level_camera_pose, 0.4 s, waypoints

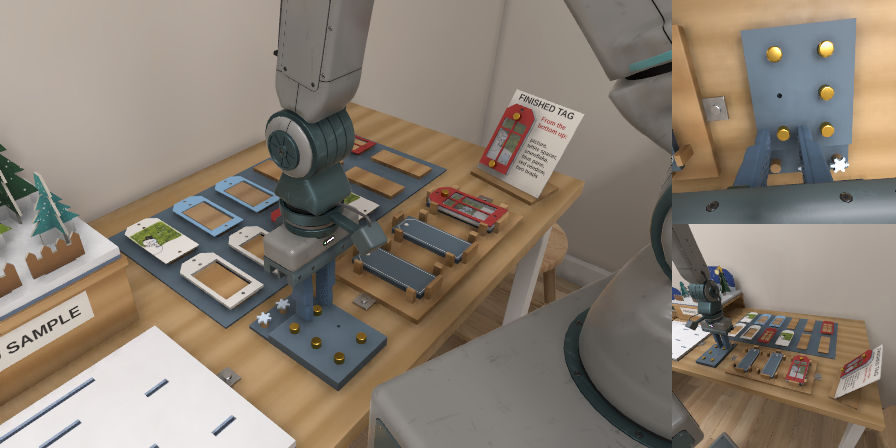R -24 469 495, 0 100 0, -66 0 -75, 24. Base. Camera 496, 0 58 82, 100 -1 0
R494617374500600500434500425024 B500500500

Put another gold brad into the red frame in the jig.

R494618374500600500434500425000
